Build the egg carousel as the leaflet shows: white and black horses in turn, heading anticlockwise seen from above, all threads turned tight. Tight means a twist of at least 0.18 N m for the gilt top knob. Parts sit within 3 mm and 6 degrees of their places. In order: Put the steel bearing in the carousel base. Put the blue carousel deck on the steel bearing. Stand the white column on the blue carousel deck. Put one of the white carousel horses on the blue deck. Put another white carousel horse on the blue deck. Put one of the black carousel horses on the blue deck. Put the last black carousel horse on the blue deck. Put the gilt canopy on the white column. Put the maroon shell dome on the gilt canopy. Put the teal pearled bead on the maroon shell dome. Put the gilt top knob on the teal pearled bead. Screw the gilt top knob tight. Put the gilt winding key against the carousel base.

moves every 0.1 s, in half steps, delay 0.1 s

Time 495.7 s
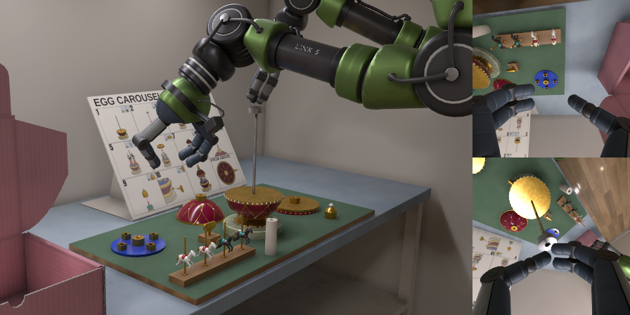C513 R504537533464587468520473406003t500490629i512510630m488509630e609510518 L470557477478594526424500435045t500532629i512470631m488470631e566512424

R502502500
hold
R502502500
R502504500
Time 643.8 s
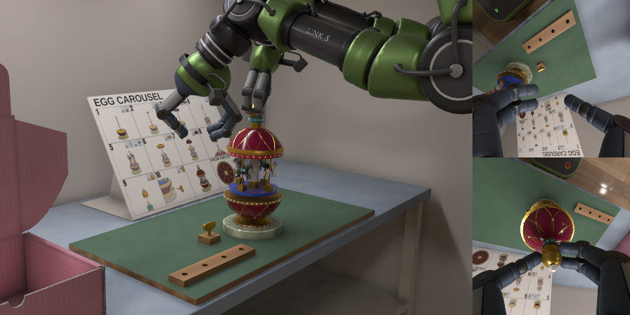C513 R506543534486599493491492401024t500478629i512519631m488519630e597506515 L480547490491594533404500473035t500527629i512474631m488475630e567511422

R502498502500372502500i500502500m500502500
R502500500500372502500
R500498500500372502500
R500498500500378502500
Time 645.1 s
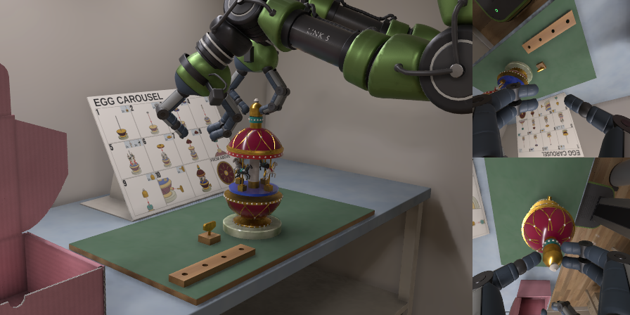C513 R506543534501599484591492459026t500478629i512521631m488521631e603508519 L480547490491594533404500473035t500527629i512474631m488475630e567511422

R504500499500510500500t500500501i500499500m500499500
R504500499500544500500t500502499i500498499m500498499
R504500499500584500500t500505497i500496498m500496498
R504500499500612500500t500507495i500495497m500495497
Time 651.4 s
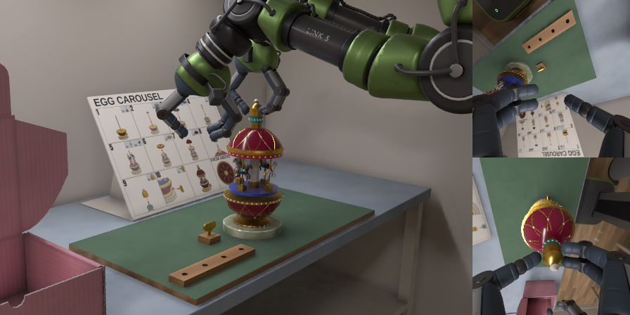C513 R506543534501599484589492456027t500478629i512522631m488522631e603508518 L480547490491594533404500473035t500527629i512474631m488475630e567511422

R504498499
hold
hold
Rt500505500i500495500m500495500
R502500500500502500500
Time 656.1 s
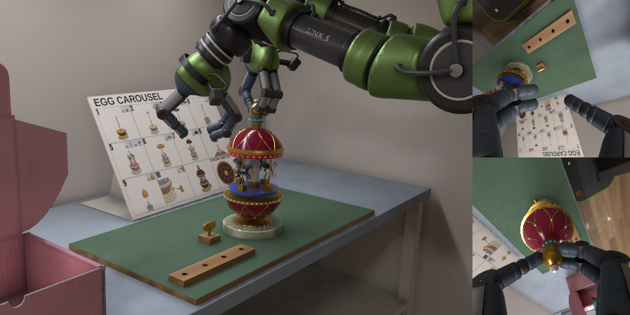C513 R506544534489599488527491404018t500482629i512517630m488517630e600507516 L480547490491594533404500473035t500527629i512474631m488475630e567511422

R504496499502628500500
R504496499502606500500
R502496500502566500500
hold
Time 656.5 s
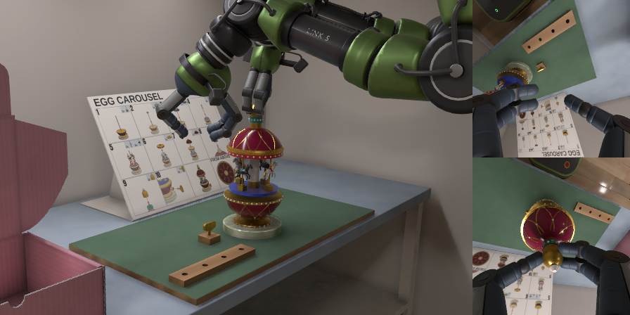C513 R506544534484599496469492405018t500482629i512518630m488517630e595505515 L480547490491594533404500473035t500527629i512474631m488475630e567511422

hold
hold
hold
hold
hold
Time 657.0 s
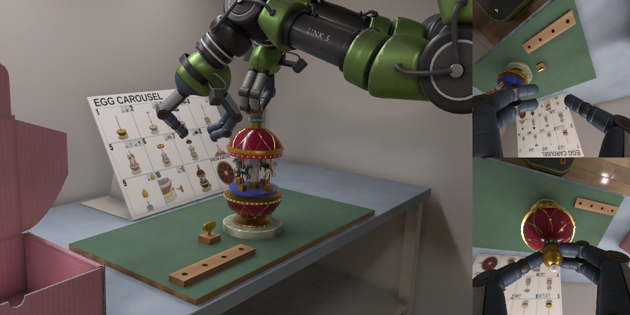C513 R506544534484599498462492408018t500482629i512518630m488517630e593504515 L480547490491594533404500473035t500527629i512474631m488475630e567511422

Rt500503498i500497499m500498499
R502498500500492500500t500501500i500499500m500499500
R502498500500456500500t500498500i500502500m500502500
R502498500500416500500t500497500i500503500m500503500
R502498500500386500500t500497500i500504500m500504500
R502500500500376500500
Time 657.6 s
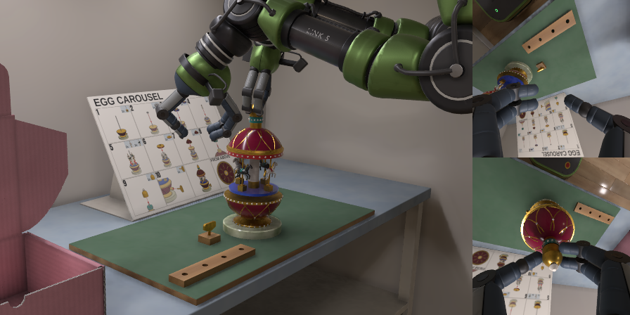C513 R506543534486599493491491401023t500479629i512520631m488519631e597506515 L480547490491594533404500473035t500527629i512474631m488475630e567511422

R502498500500372502500
R502498500500372502500t500499500
R502498500500372502500
R500498500500380502500
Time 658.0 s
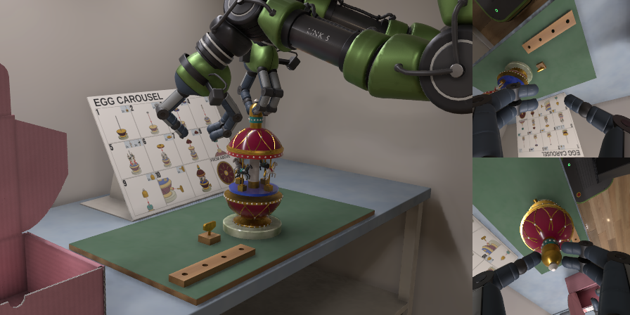C513 R506543534494599485554491417027t500478629i512522631m488522631e602507517 L480547490491594533404500473035t500527629i512474631m488475630e567511422

R500498502501414504500
R500498502501454504500
hold
hold
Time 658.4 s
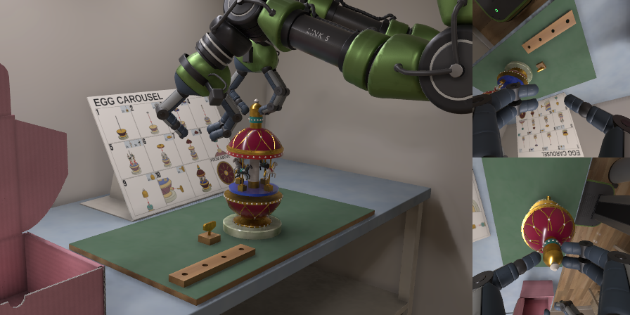C513 R506543534502599484590492458028t500477629i512522631m488522631e603508519 L480547490491594533404500473035t500527629i512474631m488475630e567511422

hold
hold
Rt500505500i500495500m500495500
R502500500500502500500
R502498500500504500500t500505500i500495500m500495500
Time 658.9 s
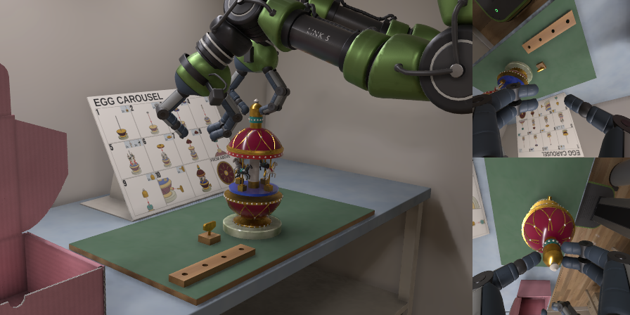C513 R506543534501599484591492459023t500479629i512520631m488520631e603508519 L480547490491594533404500473035t500527629i512474631m488475630e567511422

R504498499500510500500t500505500m500499500
R504498499500544500500t500502499i500498499m500498499
R504500499500584498500t500504497i500496498m500496498
R504500499500612500500t500507495i500495497m500494497
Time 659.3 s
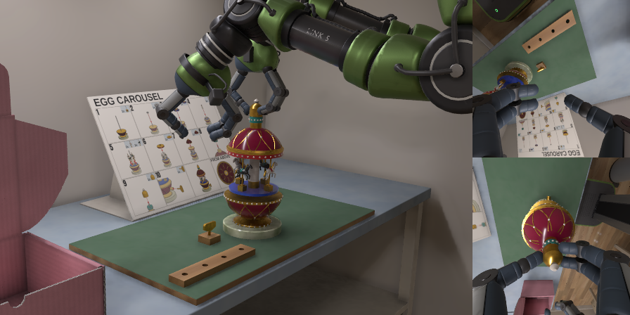C513 R506543534499599484584492446020t500482630i512518631m488518631e603508518 L480547490491594533404500473035t500527629i512474631m488475630e567511422

R504498499500624500500t500507496
R504498499502628500500i500495498
R504498499502628500500m500495498
R504498499502628500500
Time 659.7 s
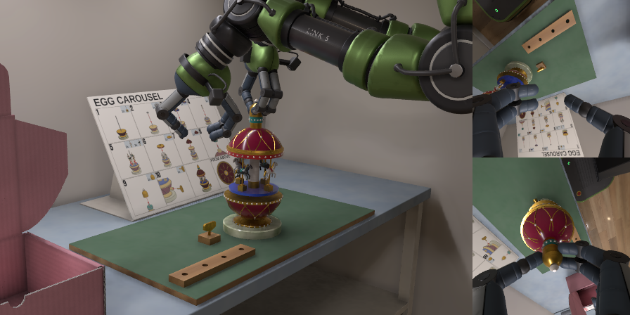C513 R506544534489599487527491404018t500482629i512518631m488517631e600507516 L480547490491594533404500473035t500527629i512474631m488475630e567511422

R504498499502622500500
R504498499502586500500
R502496500502546500500
hold
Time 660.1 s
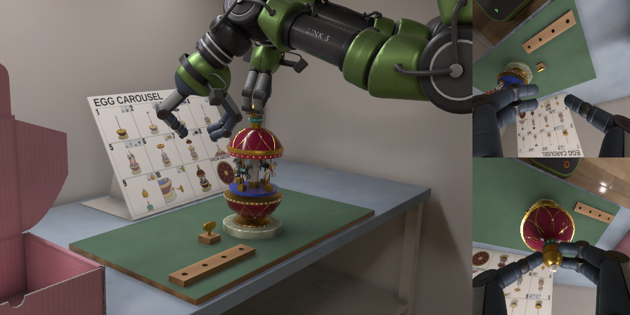C513 R506544534484599497466492406018t500482629i512518631m488517631e593504515 L480547490491594533404500473035t500527629i512474631m488475630e567511422

hold
hold
hold
hold
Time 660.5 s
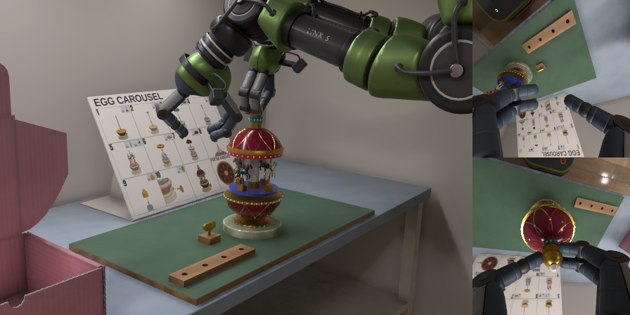C513 R506544534484599498462492408018t500482629i512518631m488517631e593504515 L480547490491594533404500473035t500527629i512474631m488475630e567511422

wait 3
Rt500504499i500497499m500497499
R502496500500492500500t500499500i500499500m500499500
R500496498500456500500t500498500i500502500m500502500
R500496498500416500500t500497500i500503500m500503500
R502498500500386500500t500497500i500504500m500504500
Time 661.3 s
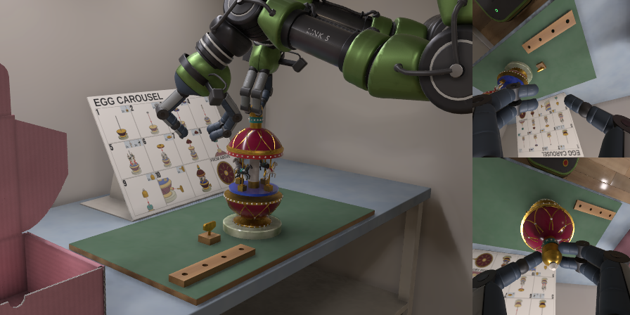C513 R505543534485599494483492402023t500479630i512519631m488518631e595505515 L480547490491594533404500473035t500527629i512474631m488475630e567511422

R502498500500376500500m500503500
R502500502500372502500m500503500
R502498502500372502500
R502498500500372502500
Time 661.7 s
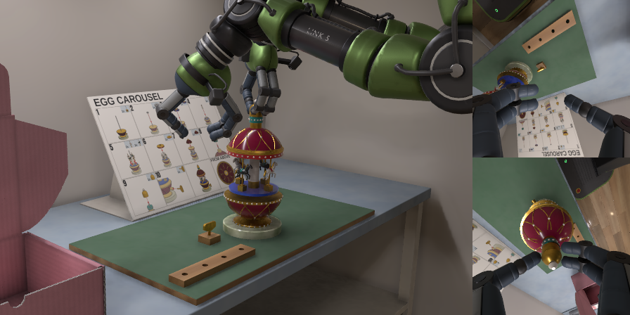C513 R505543534493599486546491412027t500477630i512522631m488522631e601507516 L480547490491594533404500473035t500527629i512474631m488475630e567511422

R502498500500380502500
R500498502501414504500
hold
hold
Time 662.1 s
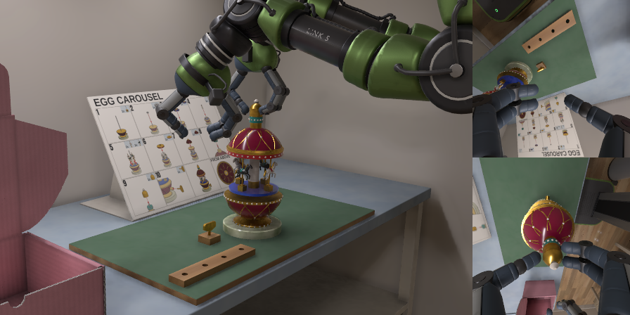C513 R505543534502599484590492458028t500477630i512522631m488522631e603507519 L480547490491594533404500473035t500527629i512474631m488475630e567511422

hold
hold
R502498500500500500500
Rt500505500i500494500m500494500
R502498500500502500500
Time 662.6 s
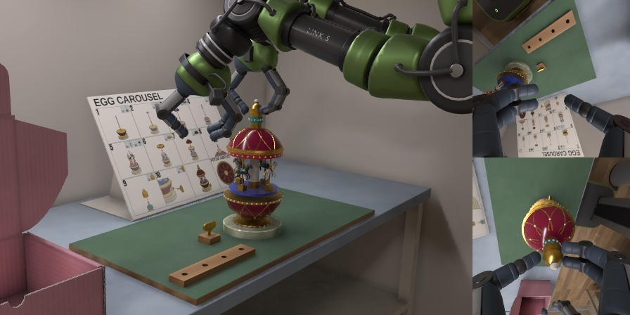C513 R505543534502599484591492459026t500478630i512521631m488522631e603507519 L480547490491594533404500473035t500527629i512474631m488475630e567511422

Rt500505500
R502500498500504500500t500505500i500500499m500500499
R502500500500526500500t500502499i500497499m500498499
R504500499500564500500t500504497i500495497m500496497
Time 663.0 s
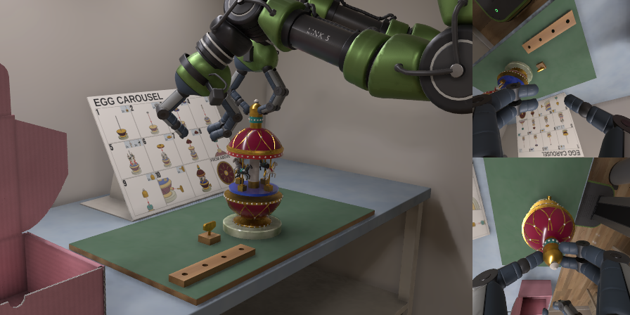C513 R506543534501599484590492457020t500482630i512519632m488519631e603508519 L480547490491594533404500473035t500527629i512474631m488475630e567511422

R504500499500600500500t500506496i500493497m500493497
R504498499502618500500i500493497
R504498499502626500500t500507496
R504498499502628500500
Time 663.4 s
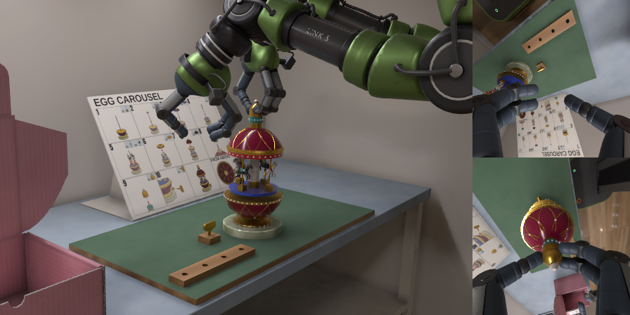C513 R506543534492599486545491411018t500482629i512518631m488517630e602507516 L480547490491594533404500473035t500527629i512474631m488475630e567511422

R504498499502628500500
R504498499502628500500
R504498499502606500500
R502496500502566500500
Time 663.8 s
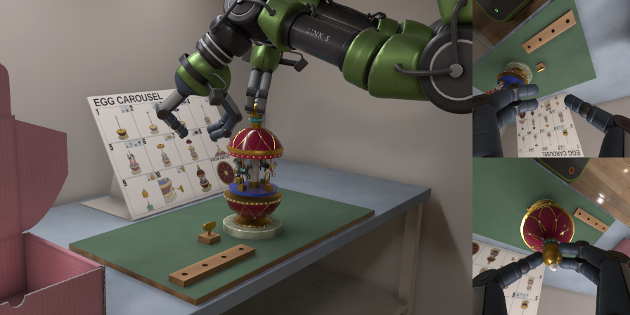C513 R506543534484599495474492404018t500482629i512518631m488517630e594505515 L480547490491594533404500473035t500527629i512474631m488475630e567511422

hold
hold
R502498500500502500500
hold
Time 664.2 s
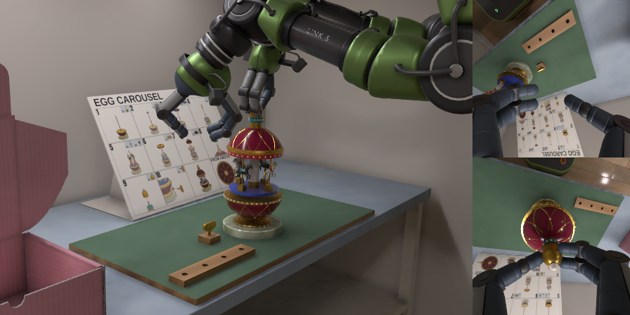C513 R506543534484599498462492408018t500482629i512518631m488517630e593504515 L480547490491594533404500473035t500527629i512474631m488475630e567511422

hold
Rt500505497i500495498m500497499 L511516506498500502500t500497500i500503500m500502500
R502498500500490500500t500502499i500498499m500499499 L523534514499504506500t500498499i500502499
R502498500500456500500t500499500i500501500m500501500 L537560524498506511500t500498500i500502500
R502498500500416500500t500498500i500502500m500502500 L548580532496510513500t500497499i500503499m500502499
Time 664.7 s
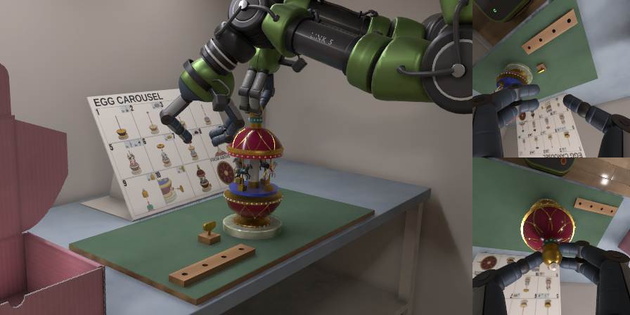C513 R506543534484599497465492407019t500481629i512518631m488517630e593504515 L482551492490594533403498474031t500525629i512476630m488476630e568511421

R502498498500388500500t500497500i500504500m500504500 L559596537494512515500t500501500i500500501m500500501
R502498500500376502500t500497500 L562604540495512517500t500500501i500500501m500500501
R500498500500372502500 L564606542497512517500i500499500
R502500500500372502500 L564608544497512517500
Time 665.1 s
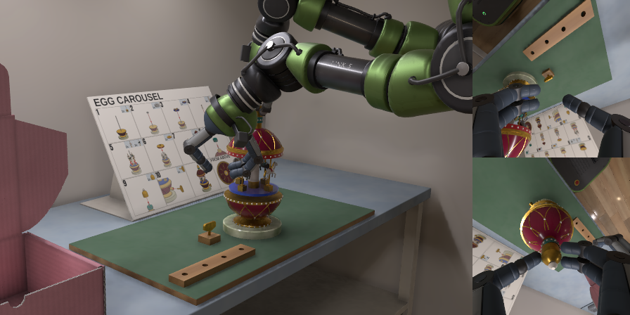C513 R506543534491599487537491408027t500478629i512522631m488521630e601507516 L492570499482594530403487482030t500524629i512477631m488477631e569511415

R500498500500372502500m500501500 L562606544497514517500m500500499
R500498500500378502500 L560604543496514515500
R500498502501414504500 L548594547496510513500
R500498502501454504500 L532580547497508509500
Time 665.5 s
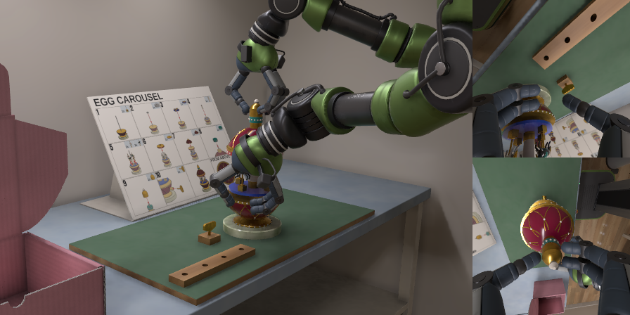C513 R506543533501599484585491448028t500477629i512522631m488522631e603507518 L501586506476593529403479489030t500524630i512477630m488477630e566511416

L516558546
L504538538
L500520526
hold
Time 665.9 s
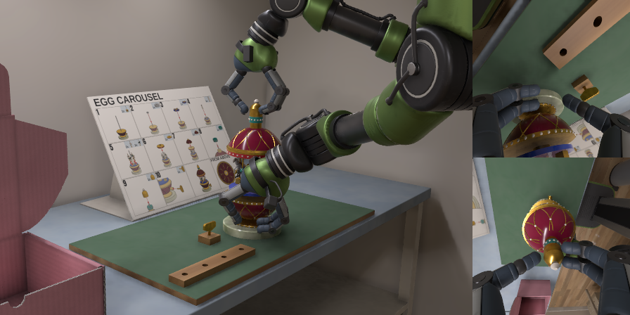C513 R505543534501599484591492459028t500477629i512522631m488522631e603508519 L503596514474592529403476491030t500524630i512477630m488477630e561512425

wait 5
R504500499
hold
hold
hold
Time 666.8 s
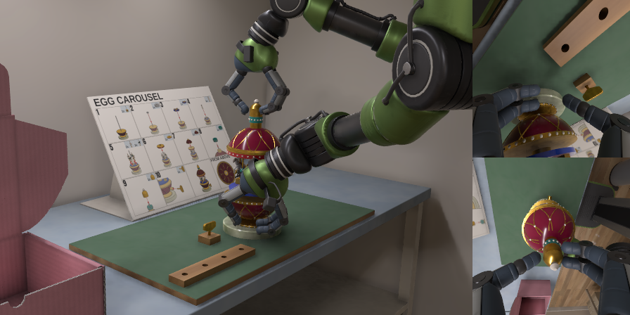C513 R506543534501599484591492459028t500477629i512522631m488522631e603508519 L503596514475592529403476491030t500524630i512477630m488477630e561512426

L500506510
L497512521500500502500
L497518521
L500520514
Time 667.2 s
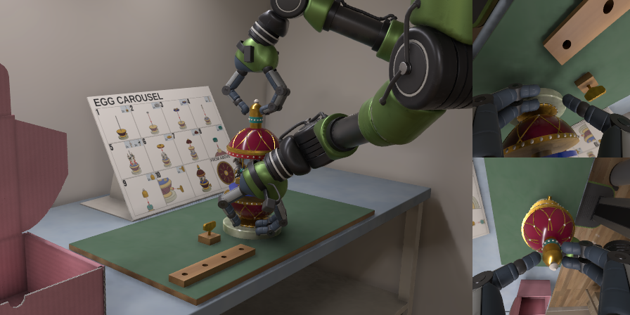C513 R506543534501599484591492459028t500477629i512522631m488522631e603508519 L503598517474592530403476491030t500524630i512477630m488477630e560512429

L502520502
L505516495
Lm500499502
L503510493
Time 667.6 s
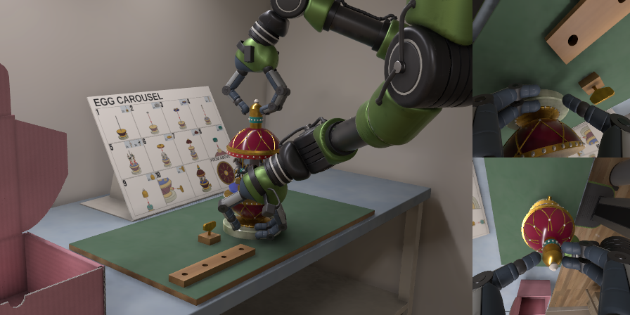C513 R506543534501599484591492459028t500477629i512522631m488522631e603508519 L503600517474592530403475491029t500524630i512477630m488479628e559512431

Lm500497504
hold
R500500498 Lm500496505
Lm500495506
Rt500505500i500494499m500495500 Lm500494506
R500498500500502500500
Rt500505500m500495500 Lm500493506
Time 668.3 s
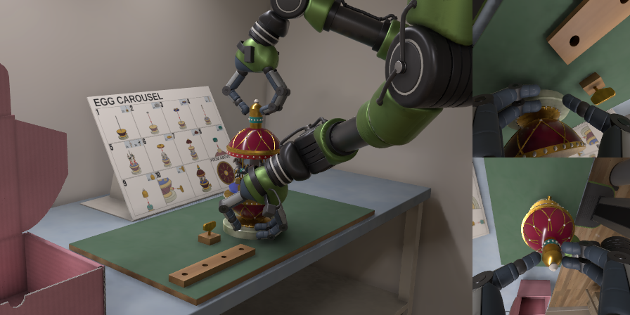C513 R506543534501599484591492459023t500479629i512520631m488520631e603508519 L503600517474592530403476491028t500524630i512477630m488480629e560512431

R500500500500504498500t500499500i500495500m500495500 Lm500492506
R502500500500526498500t500502498i500498499m500498499
R502500500500564500500t500505497i500497498m500497498 Lm500491506
R502500500500600500500t500508496i500496497m500496497 Lm500491507
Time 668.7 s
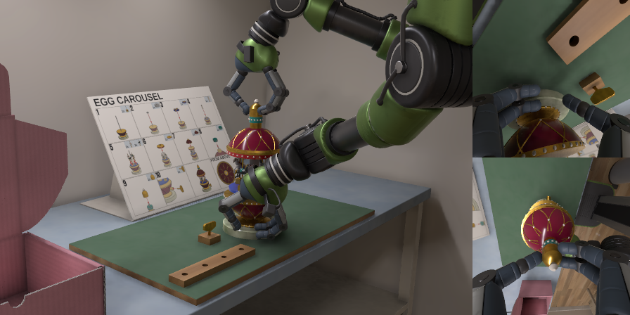C513 R506543534501599484587491451020t500480629i512517631m488517631e603508518 L503600517474592530403476491029t500524630i512477630m488479629e560512431

R502498500502620500500 Lm500490507
R502498500502626500500i500495498m500496498
R502498500502628500500 Lm500490507
R502498500502628500500 Lm500489507
